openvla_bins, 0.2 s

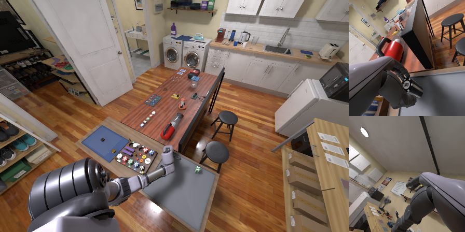R 263 539 282, 76 -2 65, 41 -77 -50, 96, tips 15 -12 123, 26 105 124, 5 106 125, -16 106 122, -40 102 103. L -30 319 968, 0 67 75, 1 75 -67, 47, tips 15 -16 124, 23 -78 125, 5 -78 125, -11 -40 66, -27 -38 59. Base. Head 59 48. Camera 998, 0 -67 -75

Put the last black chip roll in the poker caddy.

128 128 128 128 128 128 255 128 128 128 128 128 128 128 128 128 128 128 128 128 128 128 128 128 128 128 128 128 101 128 125 128 128 130 128 128 131 128 128 128 128 128 128 128 128 128 128 128 128
